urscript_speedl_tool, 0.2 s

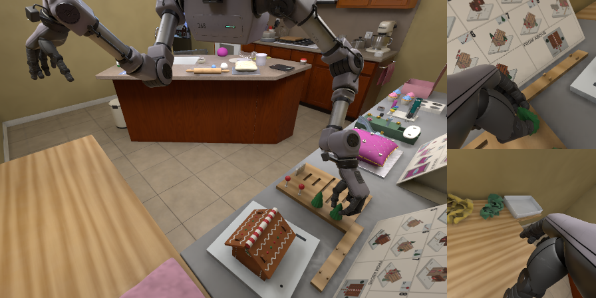R -492 172 620, -2 100 -9, -96 0 26, 96, tips 15 -12 123, 26 105 124, 5 106 125, -16 106 122, -40 102 103. L 377 566 462, -25 96 -12, -45 -1 89, 17, tips 15 -28 125, 21 -59 125, 5 -61 126, -11 -40 66, -27 -38 59. Base. Camera 630, -1 57 82, 100 1 0

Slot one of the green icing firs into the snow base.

speedl(in_tool([0.000, 0.000, 0.000, 0.00, 0.00, 0.00]), a=5) # right
rq_move(0) # right
set_thumb([0.000, 0.000, 0.000]) # right
set_index([0.000, 0.000, 0.000]) # right
set_middle([0.000, 0.000, 0.000]) # right
set_ring([0.000, 0.000, 0.000]) # right
set_little([0.000, 0.000, 0.000]) # right
speedl(in_tool([0.000, 0.000, 0.000, 0.00, 0.00, 0.00]), a=5) # left
rq_move(252) # left
set_thumb([0.005, -0.064, -0.013]) # left
set_index([-0.001, 0.006, -0.009]) # left
set_middle([0.000, 0.025, -0.013]) # left
set_ring([0.001, -0.001, -0.009]) # left
set_little([0.002, 0.001, -0.007]) # left
set_base([0.000, 0.000, 0.00])
